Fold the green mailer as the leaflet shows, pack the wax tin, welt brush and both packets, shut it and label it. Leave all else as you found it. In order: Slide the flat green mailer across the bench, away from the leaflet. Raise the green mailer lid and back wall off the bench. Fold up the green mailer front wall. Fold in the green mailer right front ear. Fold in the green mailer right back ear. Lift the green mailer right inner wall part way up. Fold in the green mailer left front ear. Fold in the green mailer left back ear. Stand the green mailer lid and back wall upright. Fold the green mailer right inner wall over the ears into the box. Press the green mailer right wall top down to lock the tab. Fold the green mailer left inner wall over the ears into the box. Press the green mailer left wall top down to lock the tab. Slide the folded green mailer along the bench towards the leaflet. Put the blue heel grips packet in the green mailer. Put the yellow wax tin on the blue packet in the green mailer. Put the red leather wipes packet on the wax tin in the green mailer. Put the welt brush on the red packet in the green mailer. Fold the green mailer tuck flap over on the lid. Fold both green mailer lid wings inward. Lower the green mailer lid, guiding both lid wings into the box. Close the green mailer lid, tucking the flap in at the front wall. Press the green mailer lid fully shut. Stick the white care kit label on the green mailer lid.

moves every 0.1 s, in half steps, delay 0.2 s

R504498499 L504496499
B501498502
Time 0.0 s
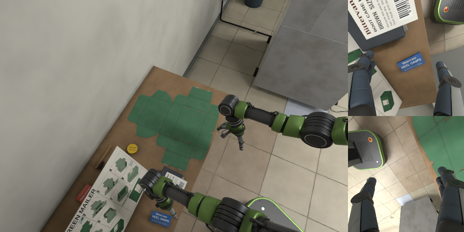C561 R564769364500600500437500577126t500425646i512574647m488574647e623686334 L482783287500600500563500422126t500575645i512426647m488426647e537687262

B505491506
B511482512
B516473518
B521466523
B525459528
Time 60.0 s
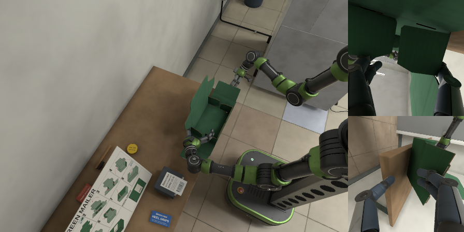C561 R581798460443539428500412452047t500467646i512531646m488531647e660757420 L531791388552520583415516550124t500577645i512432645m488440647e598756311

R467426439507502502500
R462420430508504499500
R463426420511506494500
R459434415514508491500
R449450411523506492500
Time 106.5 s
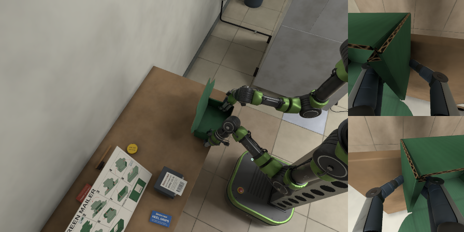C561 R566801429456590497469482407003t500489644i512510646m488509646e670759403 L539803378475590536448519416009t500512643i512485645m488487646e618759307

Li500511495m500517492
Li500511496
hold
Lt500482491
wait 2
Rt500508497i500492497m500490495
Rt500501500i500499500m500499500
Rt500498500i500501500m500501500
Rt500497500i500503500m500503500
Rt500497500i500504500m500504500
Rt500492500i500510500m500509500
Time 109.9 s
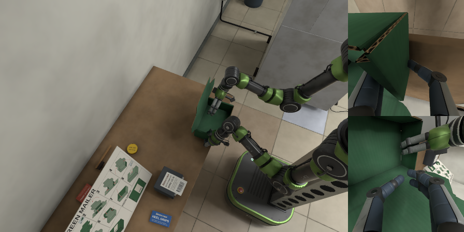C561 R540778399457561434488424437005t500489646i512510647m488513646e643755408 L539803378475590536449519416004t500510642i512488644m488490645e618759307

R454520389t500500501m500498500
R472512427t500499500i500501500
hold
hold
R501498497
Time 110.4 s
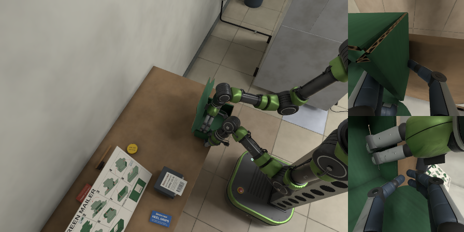C561 R532782381457561433488423437004t500489646i512510647m488510646e638753404 L539803378475590536449519416004t500510643i512488644m488490645e618759307

hold
hold
R500512500
R501526502
R503542501500498500500
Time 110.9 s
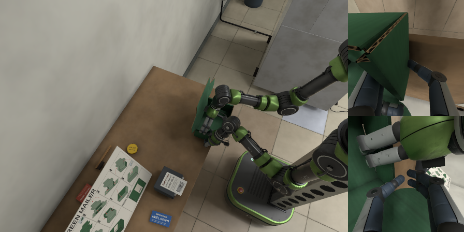C561 R531783380457561433488423437004t500489645i512510647m488510646e638753403 L539803378475590536449519416004t500510643i512488644m488490645e618759307

R503548501
Rt500497502
R504526499t500491504
Rt500485507
Rt500481508
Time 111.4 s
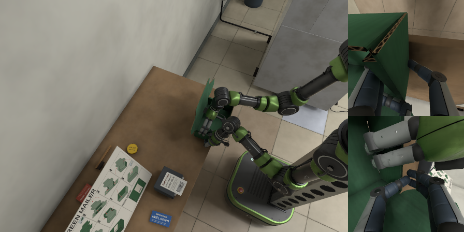C561 R531787380457560433490423437000t500502639i512511647m488510646e638753404 L539803378475590535449519416004t500510643i512488644m488490645e618759307

Rt500478509
Rt500476510 Lt500486494i500510496m500513495
Rt500473510 Lt500495498i500504498m500504498
Rt500471510 Lt500501500i500499500m500499500
Rt500469510 Lt500502500i500498500m500498500
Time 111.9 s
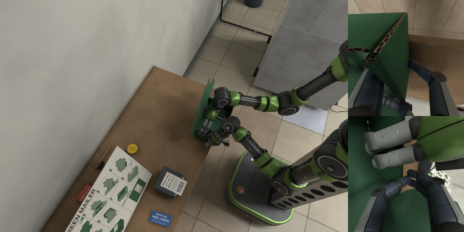C561 R531787380457560433490423437000t500500641i512511647m488510646e638753404 L539803378475590536449519416005t500511643i512488645m488490646e618759307

Rt500467510 Lt500503500i500497500m500497500
Rt500466509 Li500497500
Rt500465509 Li500499500
Rt500463508 Li500501500
Rt500462508
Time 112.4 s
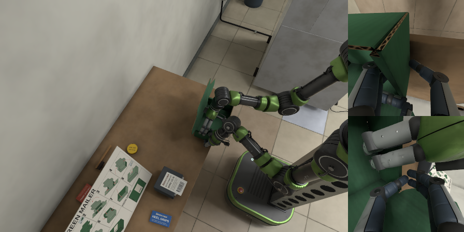C561 R531786380457560433490423437000t500496643i512511647m488510646e638753404 L539803378474590536448519416012t500515643i512485645m488487646e618759307

Rt500461508 Li500501500
Rt500461508 Lm500497500
R502520499 Lt500503501i500497501m500496500
R502518499 Lt500504502i500496502m500495501
R502522499 Lt500504502
R502528499 Lt500503501i500497501
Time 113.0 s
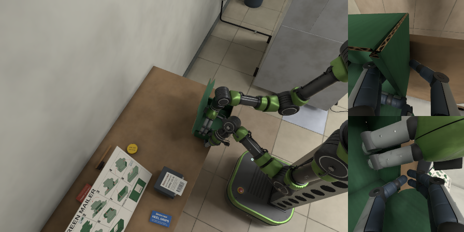C561 R531786380457560433490423437000t500494644i512511647m488510646e638753404 L539803378474590536449519416016t500517644i512484645m488483646e618759307

R502530499
hold
Lt500501500
hold
R501530497
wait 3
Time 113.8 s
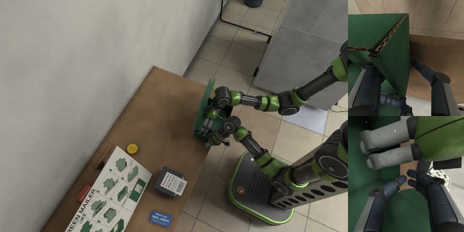C561 R531786380457560433490423438000t500493644i512511647m488510646e638753404 L539803378474590536448519416022t500520645i512481646m488481647e618759307

hold
L494504500
hold
hold
hold
hold
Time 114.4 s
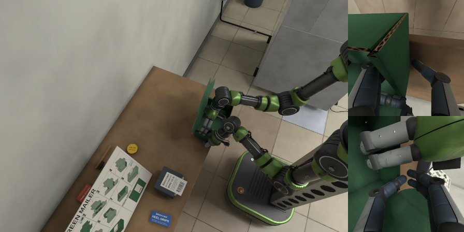C561 R531786380457560433490423438000t500493644i512511647m488510646e638753404 L539803378474590536449519416022t500520645i512481646m488481647e618759308

R506492506 L498502501500496500500
R510460518499498496500 L498502501500490500500
R522446547499498498500 L501502502500486500500
R535448581 L503500501500486500500t500496500
R551452608t500484500 L503500497t500495500i500502499m500503499
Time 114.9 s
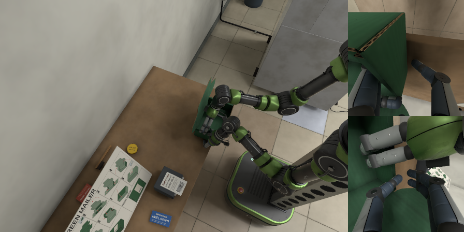C561 R532781382458560432490422438019t500474650i512511647m488510646e638753404 L538803378473590535452519415026t500520645i512477647m488477648e617759308

R556454618t500495499 L505498496500494500500m500505498
R556456616t500519497 Lt500495500
R551458616t500527496 Lt500495500
R549460616t500523496 Lt500495500i500499500
R547462611t500513497 Lt500495500
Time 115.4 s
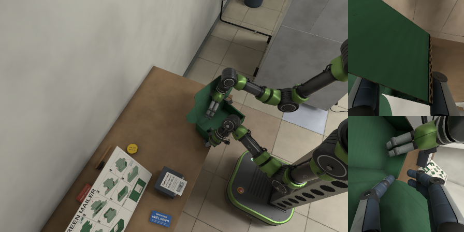C561 R542772404458560432490423438018t500476649i512511647m488510646e642754410 L539803378472590534456519413018t500513645i512479646m488477647e617759308

R535472581t500507498 Lt500495500
R522484547 L497504499t500495500i500500501m500501499
L483502506t500498499i500502500m500503499
Rt500500499 L468502513t500494496i500507498m500508498
Rt500499500 L456500521500502500500t500487492i500513496m500515496
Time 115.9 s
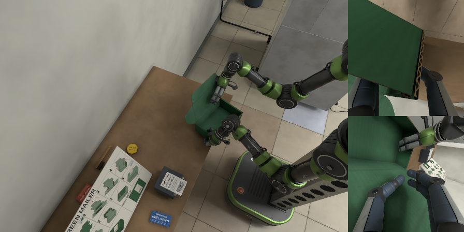C561 R548767419458560432490423438003t500490645i512511647m488510646e643754415 L538803378472590534456519412013t500507645i512477647m488475647e617759309

L451500525t500483490i500516495m500518495
L449500525i500512496m500517494
L449500525t500484491i500507498m500518494
L449498525500502500500t500490495i500503499m500511496
L449498525t500490496i500503500m500511497
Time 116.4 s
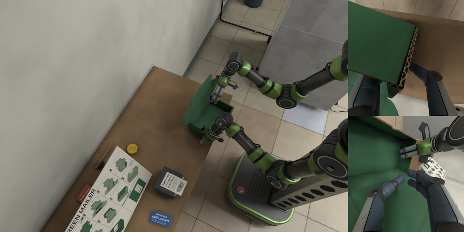C561 R548767419458560432490423438004t500489645i512511647m488510646e643754415 L529803383473590534455519413004t500504643i512484644m488480646e610758315

L449498525
L451498525
L466498518i500506499m500512496
Lt500492496i500504499m500510497
Lt500497499i500501500m500503499
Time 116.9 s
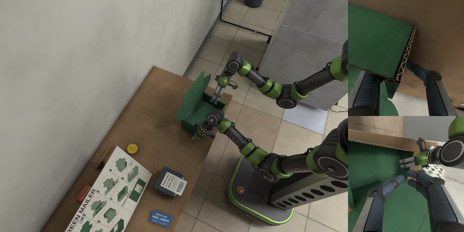C561 R548767419458560432490423438004t500489645i512511647m488510646e643754415 L519803388473590534454519413005t500503644i512483645m488479646e603756322

Lt500501500i500499500m500499500
Lt500502500i500498500m500498500
Lt500503500i500497500m500497500
Lt500504500i500495500m500496500
L500498500500502500500t500514501i500493500m500495500
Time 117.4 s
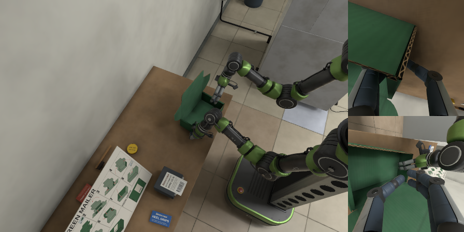C561 R548767419458560432490423438004t500489645i512511647m488510646e643754415 L518803388473590534454519413010t500506644i512481646m488476647e602756323

Lt500514501i500496500m500498500
Lt500511501i500499501m500501500
Li500503501m500504500
Lm500506500
Lt500502500
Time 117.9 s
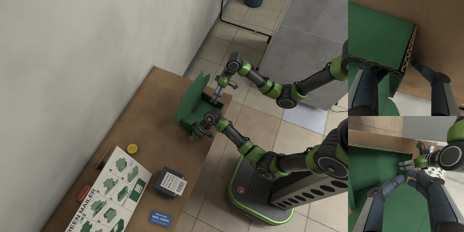C561 R548767419458560432490423438004t500489645i512511647m488510646e643754415 L518803388473590534453519414028t500521645i512476647m488474647e602756323

L501492497t500501500
L501460497
L501422497
L502392499
L502386499
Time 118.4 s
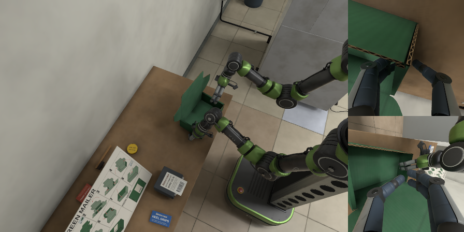C561 R548767419458560432490423438004t500489645i512511647m488510646e643754415 L518799388473590535453519414026t500522645i512479647m488479647e602756323

L502414499
L502450499
hold
hold
hold
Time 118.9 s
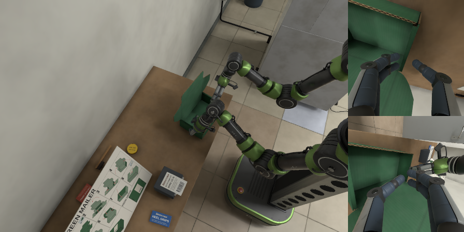C561 R548767419458560432490422438004t500489645i512511647m488510646e643754415 L518784388473590534453519414026t500522645i512479647m488479647e600755325

hold
hold
hold
L504498499
L506496498
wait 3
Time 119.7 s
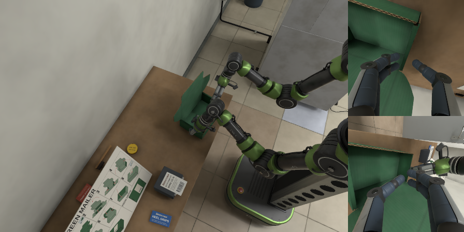C561 R548767419458560432490423438004t500489645i512511647m488510646e643754415 L518783388473590535453519414026t500522645i512479647m488479647e600755325

hold
R520498534504500505500 L483494455497496497500t500506500i500494500m500494500
R539498567508498510500 L466492412494492494500t500515500i500486500m500486500
R555498595511500513500 L452490375491490491500t500522500i500478500m500478500
R561498606511500515500 L447492362490490489500t500519500i500481500m500481500
R559500602511500515500 L446494358487490487500
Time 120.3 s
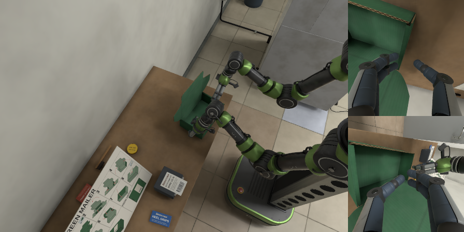C561 R551767425457560433492424436004t500489645i512511647m488510646e646754416 L515782381474591532456519412043t500531645i512471647m488471647e599755323

R555498595511500513500 L446498358487490487500
R545500578510500511500 L446498358487492487500
R535500560 L447498355487492487500
R523500537 L447496355485492488500
R513498519503500503500 L447496355485490488500
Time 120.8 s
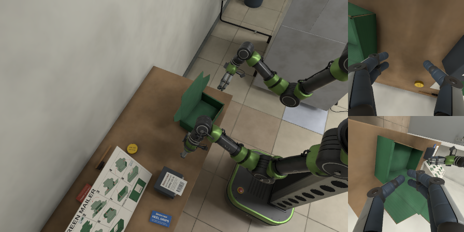C561 R562767445451561437500428431004t500489645i512511647m488510646e651755419 L504782350482596523463515408074t500546645i512455647m488455647e594755318

L447496355485492488500
L447494355488492489500
L447494355488494489500
L449494355488494489500
L449496355486496490500
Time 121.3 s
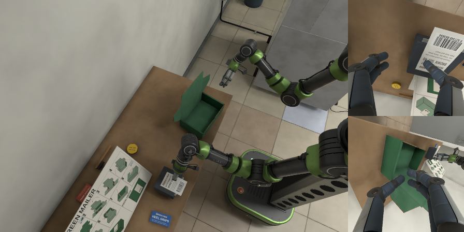C561 R563767447450561438501429430004t500489645i512511647m488510646e652756419 L494781324488598515469510406074t500547645i512455647m488455647e585752313

L449500355486498490500
L450508356486498490500
L451518360486498490500
L456530369489498491500
L461540384489498493500
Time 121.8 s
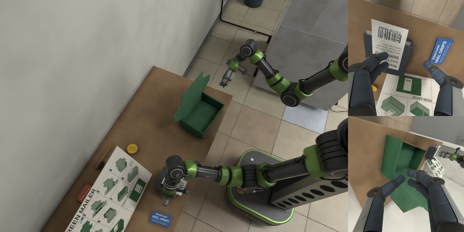C561 R563767447450561438501429430004t500489645i512511647m488510646e652756419 L484782296496600506471505404074t500547645i512455647m488455647e574747306

L472544408
L480540433495498497500
L491528461
L496514480498498501500
hold
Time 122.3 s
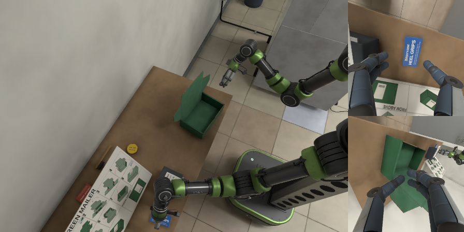C561 R563767447450561438501429430004t500489645i512511647m488510646e652756419 L477790276501600501473501404074t500547645i512455647m488455647e567743300

hold
hold
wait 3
L503496503
hold
hold
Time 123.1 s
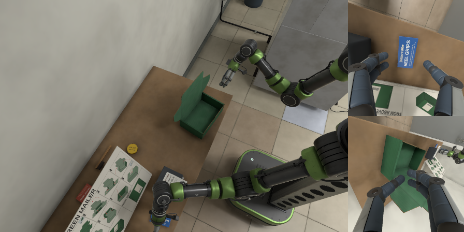C561 R563767447450561438501429430004t500489645i512511647m488510646e652756419 L476791274500600500473500404074t500547645i512455647m488455647e567743300

hold
hold
L500516500500502500500
L497536499
L495552497498504501500
L495558497
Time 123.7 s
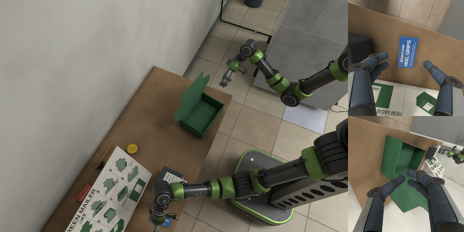C561 R563767447450561438501429430004t500489645i512511647m488510646e652756419 L476792274500600500473500404074t500547645i512455647m488455647e567743300

L497558499
L500556500
L503540501
L503522501
hold
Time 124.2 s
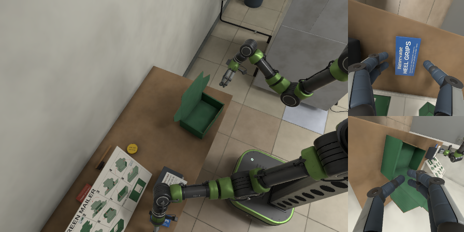C561 R563767447450561438501429430004t500489645i512511647m488510646e652756419 L475804274500600500471500404074t500547645i512455647m488455647e566742300

hold
Lm500499500
hold
Li500499500
hold
Lt500496500i500504500m500504500
Lt500495500i500505500m500505500
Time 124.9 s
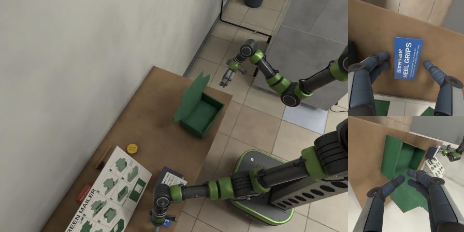C561 R563767447450561438501429430004t500489645i512511647m488510646e652756419 L475805274500600500471500404074t500547645i512455647m488455647e566742300

Lt500495500
Lt500495500i500505500m500505500
Lt500495500i500505500m500505500
Lt500495500i500505500m500505500
Lt500495500i500505500m500505500
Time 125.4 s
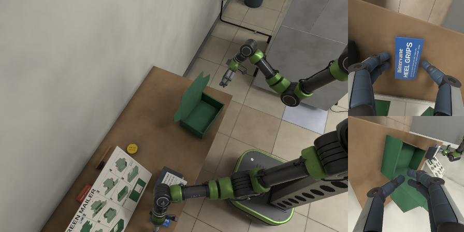C561 R563767447450561438501429430004t500489645i512511647m488510646e652756419 L475805274500600500471500404062t500539645i512459646m488460646e566742300

Lt500495500i500505500m500505500
Lt500495500i500505500m500505500
Lt500495500i500505500m500505500
Lt500495500i500505500m500505500
Lt500495500i500505500m500505500
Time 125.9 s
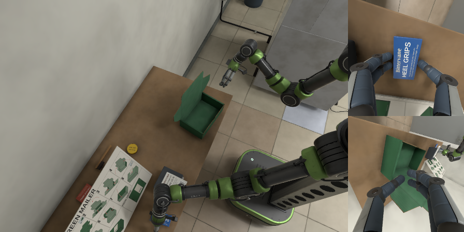C561 R563767447450561438501429430004t500489645i512511647m488510646e652756419 L475805274500600500471500404051t500532646i512464646m488464646e566742300

Lt500501500i500505500m500500501
Lt500497499i500502500m500502500
Lt500493498i500504499m500504499
Lt500489498i500505499m500507499
Lt500491498
Lt500491498i500507499m500508499
hold
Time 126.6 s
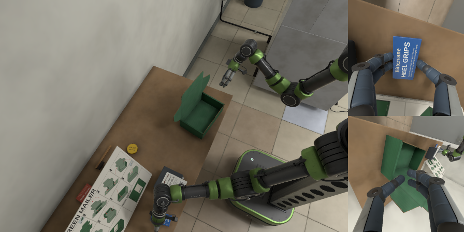C561 R563767447450561438501429430004t500489645i512511647m488510646e652756419 L475805274500600500471500404047t500530645i512466646m488465646e566742300

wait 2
L502494499
L502484499
L502466499
L502448499
L504436501
L504436501
L504452501
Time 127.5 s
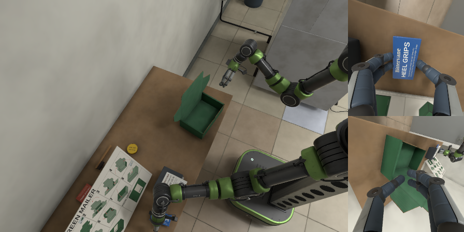C561 R563767447450561438501429430004t500489645i512511647m488510646e652756419 L475798274500600500471499404047t500530645i512466646m488466646e566742300

hold
hold
hold
hold
hold
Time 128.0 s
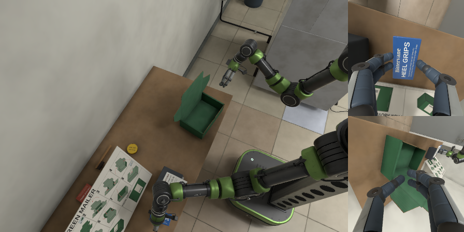C561 R563767447450561438501429430004t500489645i512511647m488510646e652756419 L475793274500600500471500404047t500530645i512466646m488466646e566742300

L513464534494510500500
L527432569489518497500
L542418606487522498500
L553424626489520497500
L561446638492516496500
L563464644497512497500
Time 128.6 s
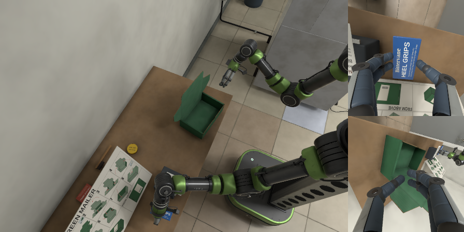C561 R563767447450561438501429430004t500489645i512511647m488510646e652756419 L479784284500600494463495407047t500530645i512466646m488466646e571746306

L564478647501510496500
L566488647503510495500
L565494649503514497500
L566500649503516497500
L566502649505520496500
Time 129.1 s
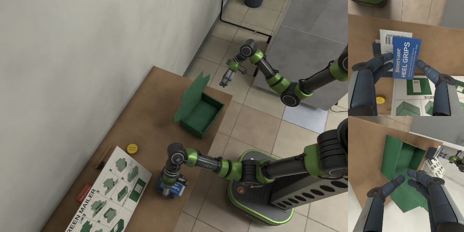C561 R563767447450561438501429430004t500489645i512511647m488510646e652756419 L491778313502600492455494411047t500530645i512466646m488466646e579749315

L566504647505522496500
L566504647505524496500
L566504647503524497500
L568504646503524497500
L570504645506522498500
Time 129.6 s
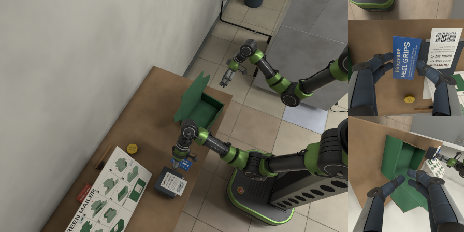C561 R563767447450561438501429430004t500489645i512511647m488510646e652756419 L503779342502600494443496418047t500530645i512466646m488466646e586751324

L570504645506520498500
L570502645506518500500
L568502646506518500500
L568500646506518500500
L566500647504522501500
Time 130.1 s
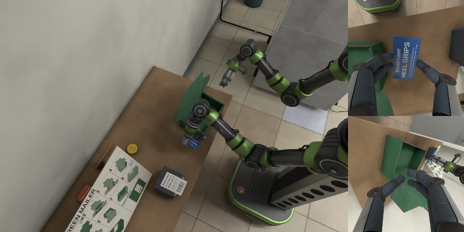C561 R563767447450561438501429430004t500489645i512511647m488510646e652756419 L516780372502600496432499427047t500530645i512466646m488466646e589750333

L563500645505524503500
L559500638505530503500
L553500628505532503500
L544500606505530503500
L535508581504526501500
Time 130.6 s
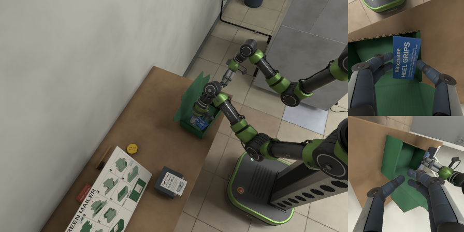C561 R563767448450561438501429430004t500489645i512511647m488510646e652756419 L529780400501600498421499439047t500530645i512466646m488466646e592745345

L521538550503518501500
L512576523
R501498497 L504606507
L502616499
L501598497
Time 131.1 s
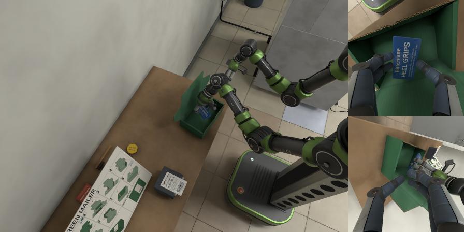C561 R563767448450561438501429430004t500489645i512511647m488510646e652756419 L534787414500600499413499451047t500530645i512466646m488466646e593744349

L501570497
L501540497
L501522497t500494499i500505499m500506499
Lt500498500i500502500m500502500
L501504497t500501500i500499500m500499500
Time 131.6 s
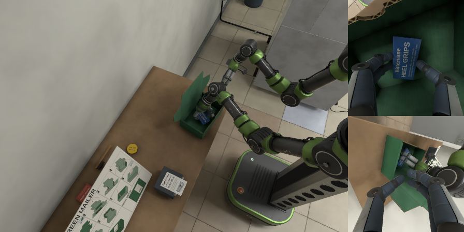C561 R563767448450561438501429430004t500489645i512511647m488510646e652756419 L534803414500600499413500451047t500530645i512466646m488466646e594744349

Lt500502500i500498500m500498500
Lt500503500i500497500m500497500
hold
hold
Lm500498500
Li500499500m500497500
